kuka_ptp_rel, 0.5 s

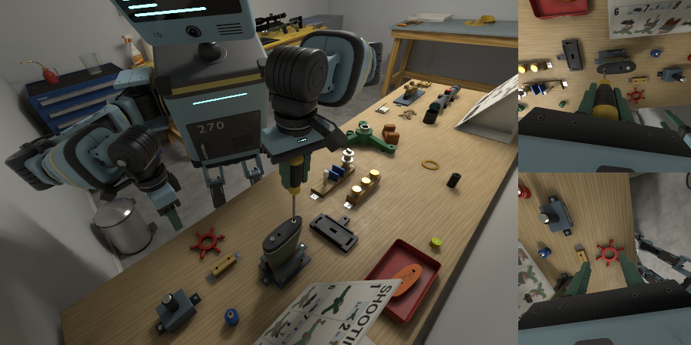R joints 108 42 -75 109 92 -103 132, 458 -189 182, 0 0 -100, -90 -43 0, 52. L joints 129 19 -87 74 -76 103 -114, 543 97 295, 0 -1 -100, 15 -99 1, 29. Torso joints 450. Base. Camera 874 -31 619, -75 13 -65, 25 96 -9

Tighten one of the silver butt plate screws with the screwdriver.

R: PTP_REL {A1 0.15, A2 0.07, A3 0.10, A4 0.18, A5 0.11, A6 -0.09, A7 0.13}
L: PTP_REL {A1 1.89, A2 -0.16, A3 -1.25, A4 -0.68, A5 1.66, A6 -0.35, A7 10.54}
L: GRIP(0.3)
